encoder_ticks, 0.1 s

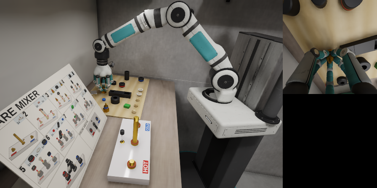R joints 23 39 82 0 59 -114, 634 -241 44, 0 0 -100, -2 100 0, 17, tips 0 -16 146, 16 -6 146, 10 13 146, -9 13 146, -15 -5 146. Torso joints 583. Base. Camera 577 654 501, -17 -86 -48, -99 15 7
2308,2492,2977,2047,2721,752,17,0,-16,146,16,-6,146,10,13,146,-9,13,146,-15,-5,146,583,0,0,2048

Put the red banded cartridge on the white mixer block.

2285,2452,3000,2047,2739,716,2,0,-7,141,5,-1,139,2,4,139,-1,1,139,-2,-1,139,584,0,0,2048
